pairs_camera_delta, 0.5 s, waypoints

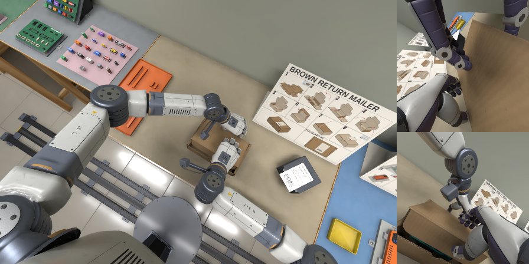R 93 72 733, 11 5 99, 52 -86 -2, 54, tips 15 9 124, 21 78 126, 4 78 126, -12 79 122, -27 80 109. L 146 -6 836, 6 12 99, -89 -44 11, 46, tips 14 -16 124, 21 -78 125, 4 -77 126, -12 -78 122, -28 -80 109. Base. Camera 1645, 2 -31 -95

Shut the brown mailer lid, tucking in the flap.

R: position x=-1 y=+11 z=+27 rotation rx=+0.9 ry=+2.2 rz=-0.2 grip=-19 thumb thumb_x=+0 thumb_y=+13 thumb_z=-1 index index_x=+0 index_y=-1 index_z=-1 middle middle_x=+0 middle_y=-1 middle_z=-1 ring ring_x=+0 ring_y=-3 ring_z=+0 little little_x=+0 little_y=-3 little_z=+0 | L: position x=+0 y=+1 z=+1 rotation rx=-0.1 ry=+0.0 rz=+0.0 grip=+1 thumb thumb_x=+2 thumb_y=+1 thumb_z=+0 index index_x=+1 index_y=+1 index_z=+0 middle middle_x=+0 middle_y=+0 middle_z=+0 ring ring_x=+0 ring_y=+0 ring_z=+0 | base forward=+0 left=+0 turn_left=+0.0
